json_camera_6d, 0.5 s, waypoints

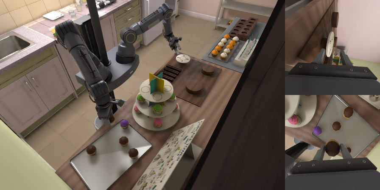R -172 128 962, 8 68 73, -10 73 -68, 51. L 315 -381 1583, 34 81 -48, 3 -52 -85, 52. Base. Camera 988, -4 -68 -73
{"right": {"position": [-0.172, 0.128, 0.962], "rotation": [0.992, 0.019, -0.128, -0.101, 0.730, -0.676], "gripper": 0.051}, "left": {"position": [0.315, -0.381, 1.583], "rotation": [0.942, -0.273, 0.197, 0.027, -0.522, -0.852], "gripper": 0.052}, "base": [0.000, 0.000, 0.000]}

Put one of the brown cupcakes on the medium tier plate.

{"right": {"position": [-0.085, 0.009, 0.918], "rotation": [0.990, 0.005, -0.143, -0.102, 0.727, -0.679], "gripper": 0.051}, "left": {"position": [0.315, -0.380, 1.583], "rotation": [0.942, -0.273, 0.197, 0.027, -0.522, -0.852], "gripper": 0.052}, "base": [0.000, 0.000, 0.000]}
